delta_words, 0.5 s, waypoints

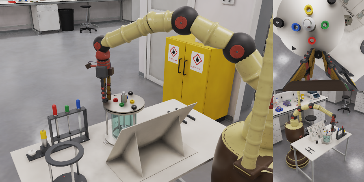R -156 574 1194, 2 100 -1, -21 -1 -98, 24. Base. Camera 810, 0 41 91, 100 -1 0

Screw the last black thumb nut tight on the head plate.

R up 1 near 1 ccw 25 open 15 B500501500
